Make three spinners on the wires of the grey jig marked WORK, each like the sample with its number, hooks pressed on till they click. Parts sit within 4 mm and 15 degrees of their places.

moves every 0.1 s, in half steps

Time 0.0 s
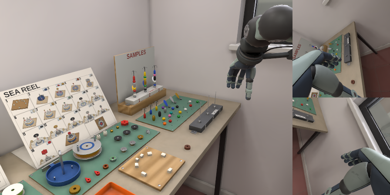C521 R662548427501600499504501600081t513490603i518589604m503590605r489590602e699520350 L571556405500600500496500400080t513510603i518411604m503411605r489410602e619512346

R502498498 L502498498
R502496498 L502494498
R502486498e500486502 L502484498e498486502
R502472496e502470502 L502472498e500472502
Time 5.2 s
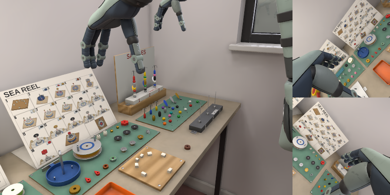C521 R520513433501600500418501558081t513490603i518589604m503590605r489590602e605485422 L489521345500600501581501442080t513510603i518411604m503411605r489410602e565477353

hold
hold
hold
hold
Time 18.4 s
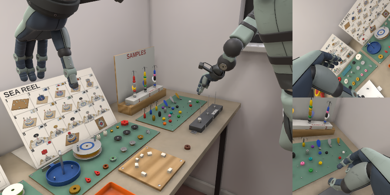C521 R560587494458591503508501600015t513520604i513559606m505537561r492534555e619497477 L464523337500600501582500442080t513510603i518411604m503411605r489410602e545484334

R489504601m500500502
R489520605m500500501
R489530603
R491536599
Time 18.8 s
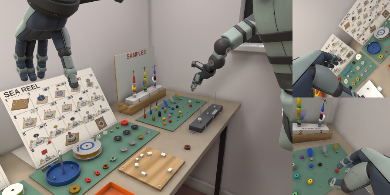C521 R557592516458591503508501600015t513520604i513559606m505536562r492534555e626505486 L464523337500600501582500442080t513510603i518411604m503411605r489410602e545484334

R491542597
R489546597
R489548595
R491550593
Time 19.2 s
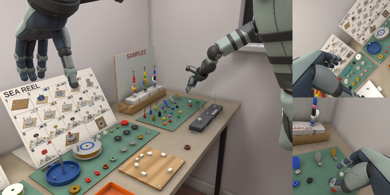C521 R554602537458591503508501600015t513520604i513559606m505536562r492534555e625515492 L464523337500600501582500442080t513510603i518411604m503411605r489410602e545484334

R489552589
R489554587
R488552581
R490550573502500502500
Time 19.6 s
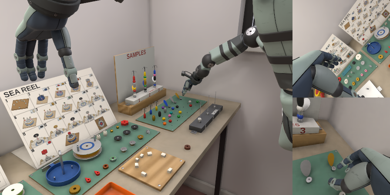C521 R552614556458591503508500600015t513520604i513559606m505536562r492534555e618528495 L464523337500600501582500442080t513510603i518411604m503411605r489410602e545484334

R491544557
R492538538
R495530518
R500526504
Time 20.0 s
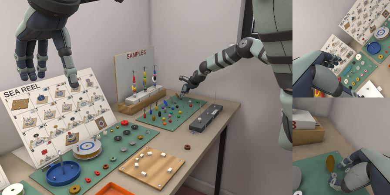C521 R551622564458591503508500600015t513520604i513559606m505536562r492534555e613540496 L464523337500600501582500442080t513510603i518411604m503411605r489410602e545484334

hold
R502504498
hold
hold
R502488498
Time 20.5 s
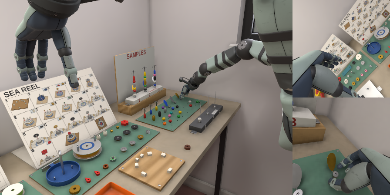C521 R551623564457590504508500600015t513520604i513559606m505536562r492534555e612542496 L464523337500600501582500442080t513510603i518411604m503411605r489410602e545484334

R502482498
R504486498
R504498496
R502508498
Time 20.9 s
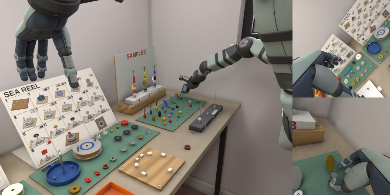C521 R551621564457590504508500600015t513520604i513559606m505536562r492534555e613540496 L464523337500600501582500442080t513510603i518411604m503411605r489410602e545484334

R502514498
hold
R502502500
hold
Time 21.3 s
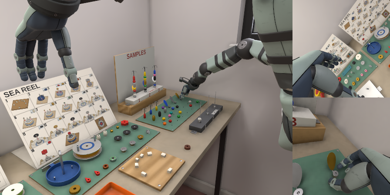C521 R551623564457590504508500600015t513520604i513559606m505536562r492534555e612541496 L464523337500600501582500442080t513510603i518411604m503411605r489410602e545484334

hold
R502504498t500501500i500496499
R502508498t500505500i500493499
hold
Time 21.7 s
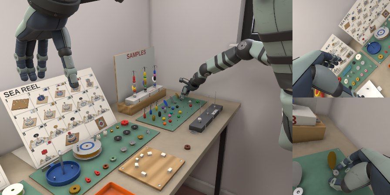C521 R551624564457590504508500600012t513521604i513556605m505536562r492534555e612542496 L464523337500600501582500442080t513510603i518411604m503411605r489410602e545484334

Ri500496500
Rt499504500i500496500
Rt499504500
Rt499504500i500496500
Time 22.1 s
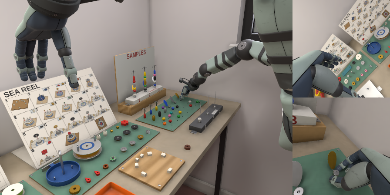C521 R551624564457590504508500600006t513525605i513551605m505536562r492534555e612542496 L464523337500600501582500442080t513510603i518411604m503411605r489410602e545484334

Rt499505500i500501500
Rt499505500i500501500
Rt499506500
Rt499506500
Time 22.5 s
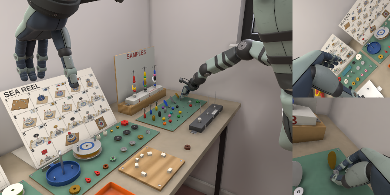C521 R551624564457590504508500600003t513529605i513552606m505536562r492534555e612542496 L464523337500600501582500442080t513510603i518411604m503411605r489410602e545484334

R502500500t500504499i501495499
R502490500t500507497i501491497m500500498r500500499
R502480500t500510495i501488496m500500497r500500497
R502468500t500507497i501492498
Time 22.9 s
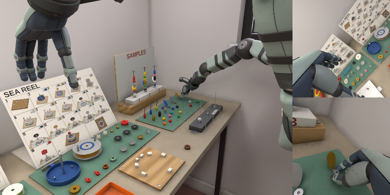C521 R551622564458590503508500600001t513530605i513550605m505537561r492534554e612540496 L464523337500600500582500442080t513510603i518411604m503411605r489410602e545484334

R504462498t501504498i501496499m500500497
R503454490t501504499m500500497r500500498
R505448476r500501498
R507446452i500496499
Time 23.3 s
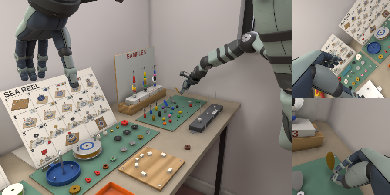C521 R551613561457590504508500600002t513530604i514551605m505537558r492534551e615532495 L464523337500600501582500442080t513510603i518411604m503411605r489410602e545484334

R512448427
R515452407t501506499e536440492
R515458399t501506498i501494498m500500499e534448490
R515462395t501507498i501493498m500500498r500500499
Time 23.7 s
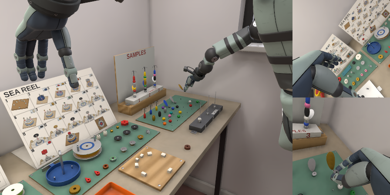C521 R554603543457590504508499600001t513530605i513551605m505537557r492535550e624519494 L464523337500600501582500442080t513510603i518411604m503411605r489410602e545484334

R515464395t501508497i501492497r500501498
R515468395t501509497i501491497m500500498
R514470393t501510497m500500498r500501498
R514472391
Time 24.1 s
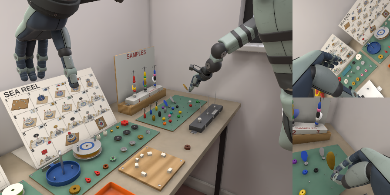C521 R557596520457590504508499600001t513530604i513550605m505537555r492536548e626509489 L464523337500600501582500442080t513510603i518411604m503411605r489410602e545484334

R512472391m500501498
R512476391r500500499
R514478391
R513480401
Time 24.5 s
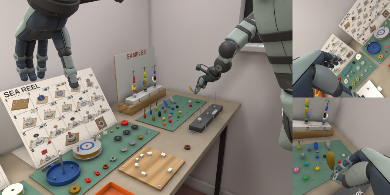C521 R559590497457590504508499600001t513531604i513550605m505538553r492536547e620500480 L464523337500600501582500442080t513510603i518411604m503411605r489410602e545484334

R513484413
R510492431
R509500451t501506498i501494498
R505512474t501505498
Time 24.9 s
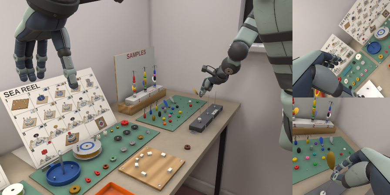C521 R561588482458591504508499600001t513530604i513550605m505538553r492536547e613495470 L464523337500600501582500442080t513510603i518411604m503411605r489410602e545484334

R504520492t501504499i501496499m500500502r500500502
R502514500498500500500t500504499m500499503r500499502
Rr500499503
Ri500496499
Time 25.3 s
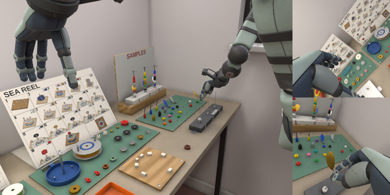C521 R561591481458591503508500600002t513530605i514551605m505537555r492535549e610496470 L463523337500600501582500442080t513510603i518411604m503411605r489410602e545484335

hold
hold
R502504500
R502508500e492512506
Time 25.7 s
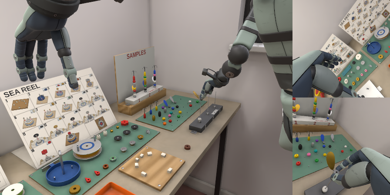C521 R561591480458591503508500600001t513530604i513551605m505537556r492535550e610496470 L464523337500600501582500442080t513510603i518411604m503411605r489410602e545484334

R502508500
R502508500
R504508500
R504508500
